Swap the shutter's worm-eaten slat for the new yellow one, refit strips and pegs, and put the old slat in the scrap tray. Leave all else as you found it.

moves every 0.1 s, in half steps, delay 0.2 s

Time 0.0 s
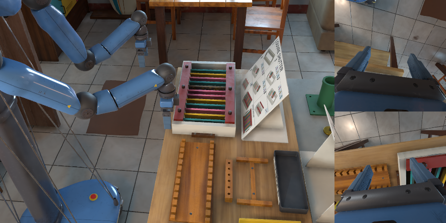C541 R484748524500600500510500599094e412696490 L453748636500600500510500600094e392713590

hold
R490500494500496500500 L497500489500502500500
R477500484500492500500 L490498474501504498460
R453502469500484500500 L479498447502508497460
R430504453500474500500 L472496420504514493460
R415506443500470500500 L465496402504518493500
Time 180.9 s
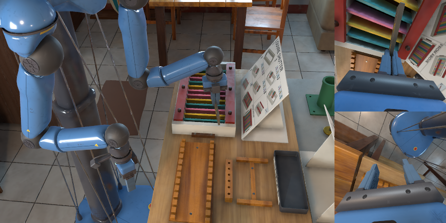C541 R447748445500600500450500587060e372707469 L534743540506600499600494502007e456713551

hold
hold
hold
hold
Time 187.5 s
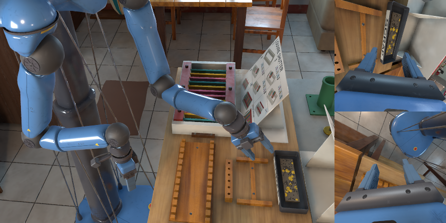C541 R447748445500600500450500587060e372707469 L567741465560580491579440489070e480708529

hold
hold
hold
hold
hold
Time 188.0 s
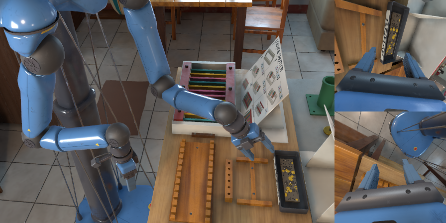C541 R447748445500600500450500587060e372707469 L568741465560580492579440489070e480708529

hold
hold
hold
hold
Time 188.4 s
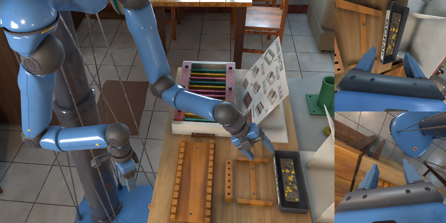C541 R447748445500600500450500587060e372707469 L568741465560580492579440489070e480708529

hold
hold
hold
hold
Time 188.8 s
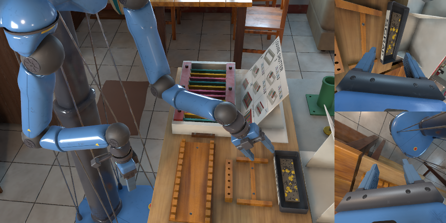C541 R447748445500600500450500587060e372707469 L568741465560580492579440489070e480708529

done
